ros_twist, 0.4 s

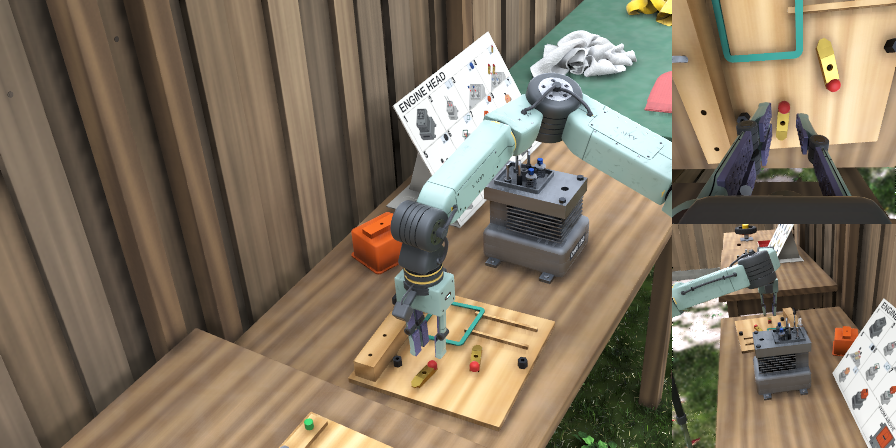R 477 428 73, 0 -1 -100, -92 -39 1, 28. Base. Camera -441 1065 1088, 73 -39 -56, -53 -84 -11

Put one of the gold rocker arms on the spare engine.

twist: {linear: {x: -0.016, y: 0.035, z: -0.024}, angular: {x: 0.02, y: 0.00, z: -0.16}}
gripper: {position: 0.028}
cmd_vel: {linear: {x: 0.000, y: 0.000}, angular: {z: 0.000}}
